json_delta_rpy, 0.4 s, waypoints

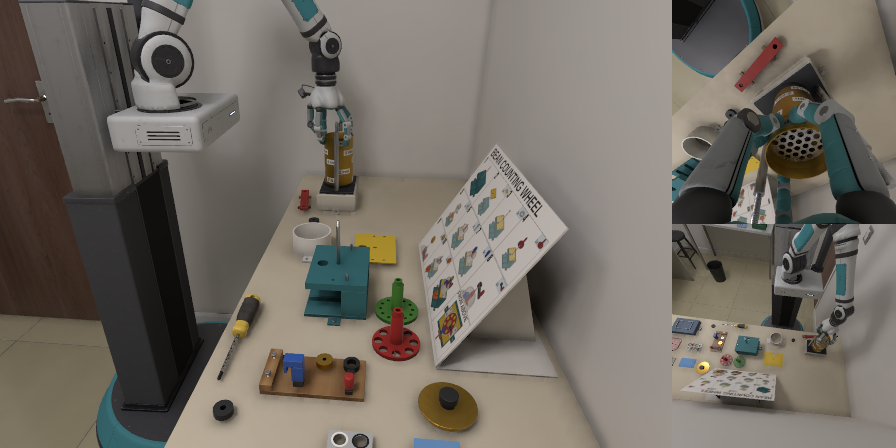R 408 243 199, 0 0 -100, 100 -4 0, 88, tips 0 -13 146, 22 -8 145, 42 57 145, -42 58 145, -22 -8 146. Base. Camera 517 -1007 525, -6 90 -44, 100 6 -1

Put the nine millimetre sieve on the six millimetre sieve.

{"arm": {"position": {"x": -0.1, "y": 0.0, "z": -0.3}, "rotation": {"roll": -0.1, "pitch": -0.1, "yaw": 0.0}, "grip": 0.71, "thumb": {"thumb_x": 0.0, "thumb_y": -16.1, "thumb_z": -0.6}, "index": {"index_x": 12.5, "index_y": -4.0, "index_z": -1.0}, "middle": {"middle_x": 6.5, "middle_y": 9.6, "middle_z": 0.3}, "ring": {"ring_x": -6.4, "ring_y": 9.5, "ring_z": 0.3}, "little": {"little_x": -12.4, "little_y": -4.0, "little_z": -1.0}}}
